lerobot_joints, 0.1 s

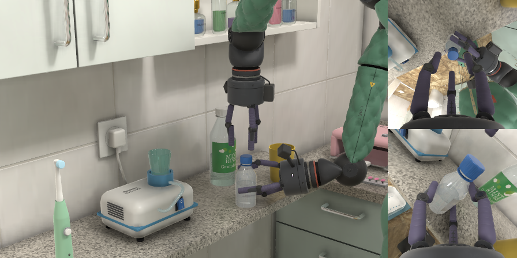R joints 9 39 66 73 143 67 -80, 572 -6 980, 83 53 -19, 38 -29 88, 63. L joints -19 42 17 80 -26 49 -143, 564 -1 1087, 0 0 -100, 0 -100 0, 52. Torso joints 402. Camera -232 1017 1463, 66 -70 -26, -73 -68 -2
{"right_j1.pos": 9.0, "right_j2.pos": 38.7, "right_j3.pos": 66.3, "right_j4.pos": 72.6, "right_j5.pos": 143.0, "right_j6.pos": 67.1, "right_j7.pos": -79.9, "right_grip.pos": 61, "left_j1.pos": -18.6, "left_j2.pos": 42.5, "left_j3.pos": 17.4, "left_j4.pos": 80.4, "left_j5.pos": -25.6, "left_j6.pos": 48.9, "left_j7.pos": -142.8, "left_grip.pos": 51, "t1.pos": 401.8}

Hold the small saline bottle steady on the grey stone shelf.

{"right_j1.pos": 9.0, "right_j2.pos": 38.8, "right_j3.pos": 66.3, "right_j4.pos": 72.6, "right_j5.pos": 142.8, "right_j6.pos": 67.0, "right_j7.pos": -79.8, "right_grip.pos": 52, "left_j1.pos": -18.6, "left_j2.pos": 42.4, "left_j3.pos": 17.5, "left_j4.pos": 80.4, "left_j5.pos": -25.7, "left_j6.pos": 48.8, "left_j7.pos": -142.8, "left_grip.pos": 51, "t1.pos": 401.8}
